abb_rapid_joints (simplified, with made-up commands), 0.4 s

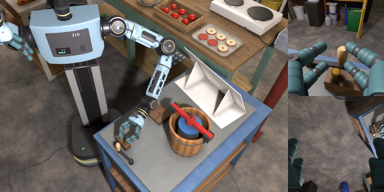R joints -23 146 65 83 -38 113 138, 372 -175 593, 0 0 -100, 0 100 0, 112, tips 19 -66 131, 19 66 131, -19 66 131, -19 -66 131. L joints 27 66 -70 99 -145 -19 -72, 497 186 102, 67 -69 -26, -72 -70 0, 27, tips 19 22 131, 19 -22 131, -19 -21 131, -19 22 131. Torso joints 767. Base. Camera 1142 152 1199, -62 13 -77, 20 98 0
T_ROB_R: MoveAbsJ [-22.7,146.5,65.1,83.2,-37.7,112.8,138.0], v10, fine, tool0;
T_ROB_R: g_MoveTo 111.7;
T_ROB_R: Set_thumb [18.6,-65.8,131.2];
T_ROB_R: Set_index [18.6,65.7,131.2];
T_ROB_R: Set_middle [-18.6,65.7,131.2];
T_ROB_R: Set_ring [-18.6,-65.7,131.2];
T_ROB_L: MoveAbsJ [26.7,65.7,-69.8,99.2,-144.5,-19.0,-71.7], v10, fine, tool0;
T_ROB_L: g_MoveTo 27.0;
T_ROB_L: Set_thumb [18.6,21.5,131.4];
T_ROB_L: Set_index [18.6,-21.7,131.3];
T_ROB_L: Set_middle [-18.6,-21.3,131.0];
T_ROB_L: Set_ring [-18.6,21.9,131.3];
Set_torso [767.5];
Set_base [0.0,0.0,0.0];

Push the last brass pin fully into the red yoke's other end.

T_ROB_L: MoveAbsJ [26.1,62.5,-70.9,94.5,-145.6,-21.2,-72.2], v50, fine, tool0;
T_ROB_L: g_MoveTo 27.1;
T_ROB_L: Set_thumb [18.6,22.1,130.8];
T_ROB_L: Set_index [18.6,-21.2,131.4];
T_ROB_L: Set_middle [-18.6,-21.2,131.3];
T_ROB_L: Set_ring [-18.6,22.0,131.3];
